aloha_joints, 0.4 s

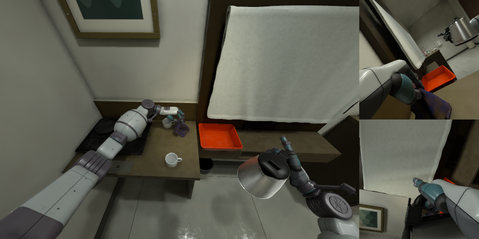R joints -6 25 27 116 124 -43 27, 508 -372 1013, 34 89 32, 94 -28 -21, 0, tips 83 118 99, 31 46 76, 7 56 74. L joints 66 21 -37 62 106 -68 -78, 825 19 878, 5 -54 -84, -9 83 -55, 0, tips 20 -55 151, 33 -68 156, 5 -66 157. Torso joints 496. Base. Head 2 42. Camera 190 3 1470, 74 3 -67, 4 -100 0
[1.156, 0.363, -0.646, 1.075, 1.848, -1.184, -1.354, 0.00, 0.020, -0.055, 0.151, 0.033, -0.068, 0.156, 0.005, -0.066, 0.157, -0.098, 0.438, 0.467, 2.032, 2.166, -0.745, 0.466, 0.00, 0.083, 0.118, 0.099, 0.031, 0.046, 0.076, 0.007, 0.056, 0.074, 0.496, 0.000, 0.000, 0.000, 0.036, 0.732]

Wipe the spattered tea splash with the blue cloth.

[1.130, 0.330, -0.609, 0.894, 1.864, -1.236, -1.539, 0.00, 0.024, -0.076, 0.142, 0.029, -0.043, 0.146, 0.007, -0.053, 0.150, -0.112, 0.457, 0.464, 2.045, 2.157, -0.725, 0.501, 0.00, 0.083, 0.118, 0.099, 0.032, 0.049, 0.073, 0.007, 0.058, 0.070, 0.497, 0.000, 0.000, 0.000, 0.036, 0.732]
